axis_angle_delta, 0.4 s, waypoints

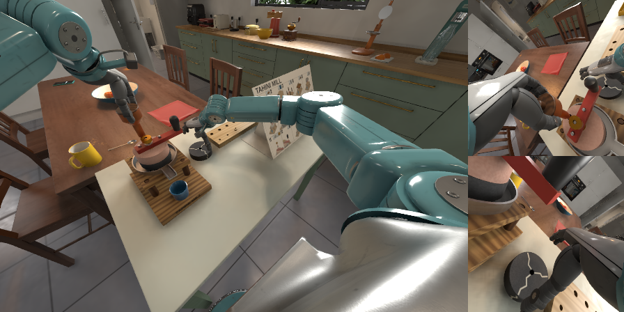R 669 -219 66, 10 3 -99, 96 24 11, 96, tips 15 -27 114, 21 120 115, 4 121 117. L 646 -45 271, 0 0 -100, -96 27 0, 46, tips 16 -14 125, 21 -74 125, 4 -75 125. Base. Camera 163 -48 494, 57 -41 -71, -59 -81 0

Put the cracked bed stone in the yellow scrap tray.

right position: 0.0 0.0 -0.4; rotation: 0.27 -0.88 -0.40 0.1; thumb: 0.0 0.0 0.0; index: 0.0 0.0 0.0; middle: 0.0 0.0 0.0
left position: 0.0 0.0 0.0; rotation: -0.11 0.24 -0.97 0.8; gripper: 3.1; thumb: 0.0 -2.7 -0.6; index: -0.1 1.7 -0.4; middle: 0.1 1.1 -0.3
base: 0.0 0.0 0.0
